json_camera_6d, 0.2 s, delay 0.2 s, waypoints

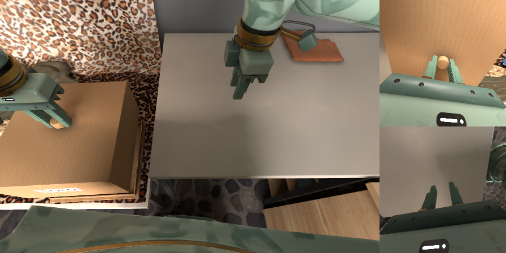R 112 -92 402, -1 49 87, 3 87 -49, 31. L -299 -12 382, 1 50 86, -100 4 -1, 27. Base. Head 5 60. Camera 559, 0 -50 -87
{"right": {"position": [0.112, -0.092, 0.402], "rotation": [0.999, -0.027, 0.023, 0.035, 0.871, -0.490], "gripper": 0.031}, "left": {"position": [-0.299, -0.012, 0.382], "rotation": [0.037, 0.863, -0.504, -0.999, 0.035, -0.014], "gripper": 0.027}, "base": [0.000, 0.000, 0.000], "head": [0.089, 1.049]}

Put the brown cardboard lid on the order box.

{"right": {"position": [0.112, -0.092, 0.404], "rotation": [0.999, -0.027, 0.023, 0.035, 0.871, -0.491], "gripper": 0.031}, "left": {"position": [-0.299, -0.007, 0.391], "rotation": [0.037, 0.863, -0.504, -0.999, 0.035, -0.013], "gripper": 0.018}, "base": [0.000, 0.000, 0.000], "head": [0.090, 1.049]}
